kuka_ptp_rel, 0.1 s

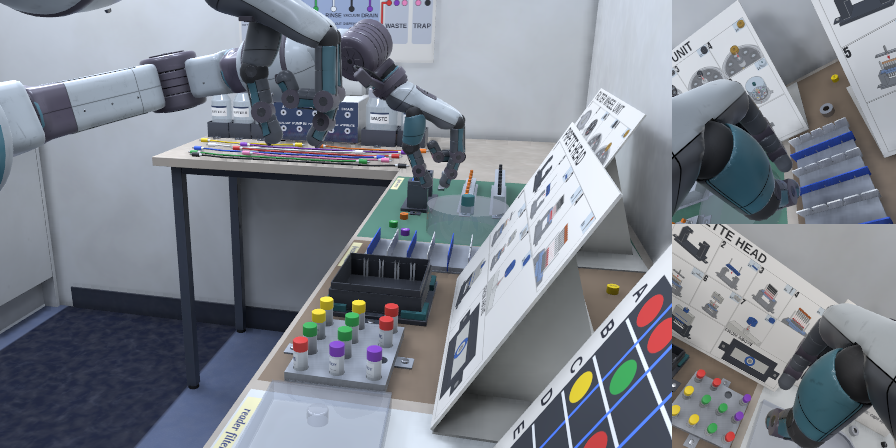R joints 148 21 -80 104 77 -98 82, 687 103 295, 0 0 -100, 100 0 0, 13, tips 22 34 153, 23 81 155, 8 54 93. L joints -34 104 81 97 73 -64 35, 798 548 146, 8 1 -100, -98 -19 -8, 2, tips 22 -40 152, 24 -71 154, 8 -54 92. Torso joints 282. Camera 906 -564 407, -24 92 -30, 97 25 0

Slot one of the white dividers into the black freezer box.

R: PTP_REL {A1 -0.06, A2 -0.01, A3 -0.04, A4 -0.01, A5 -0.04, A6 0.04, A7 0.00}
R: GRIP(12.1)
L: PTP_REL {A1 -2.04, A2 2.71, A3 1.00, A4 -3.42, A5 -0.46, A6 0.88, A7 0.95}
L: GRIP(0.0)
L: SET_thumb({thumb_x 0.0, thumb_y -3.5, thumb_z -1.5})
L: SET_index({index_x 0.6, index_y 6.5, index_z -2.0})
L: SET_middle({middle_x 1.0, middle_y 0.0, middle_z -1.2})
